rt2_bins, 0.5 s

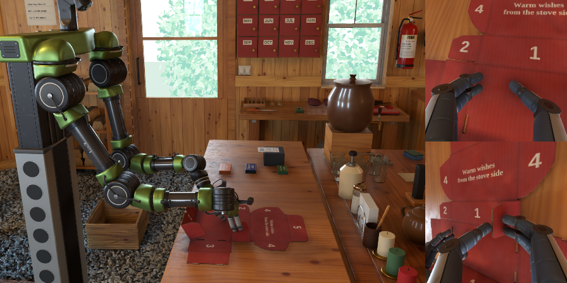R 645 -87 883, 22 42 -88, 14 -91 -40, 19, tips 0 -17 143, 12 19 145, -12 20 145. L 576 65 846, 49 19 -85, 10 -98 -16, 45, tips 0 32 146, 12 -30 147, -12 -30 147. Base. Camera 716 -1502 1650, -11 95 -30, 99 11 -1

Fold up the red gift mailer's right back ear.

0 132 136 123 110 137 124 187 128 127 127 128 128 128 128 130 128 128 128 128 128 128 128 146 128 128 128 128 128 128 128 128 128 128 128 128
